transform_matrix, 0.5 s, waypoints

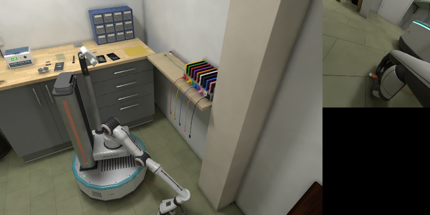R 397 -505 4, -7 -13 -99, -98 17 5, 9, tips 25 45 154, 25 89 157, 9 62 105, -14 57 94, -30 55 85. Base. Camera 241 -1273 1728, 13 78 -61, 98 -18 -1
matrix: -0.165 -0.984 -0.073 0.397 -0.976 0.174 -0.128 -0.505 0.139 0.050 -0.989 0.004; gripper: 0.009; thumb: 0.025 0.045 0.154; index: 0.025 0.089 0.157; middle: 0.009 0.062 0.105; ring: -0.014 0.057 0.094; little: -0.030 0.055 0.085
base: 0.000 0.000 0.000

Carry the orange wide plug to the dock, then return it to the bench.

matrix: -0.166 -0.983 -0.073 0.398 -0.976 0.174 -0.129 -0.505 0.139 0.050 -0.989 0.005; thumb: 0.025 0.045 0.155; little: -0.030 0.056 0.085
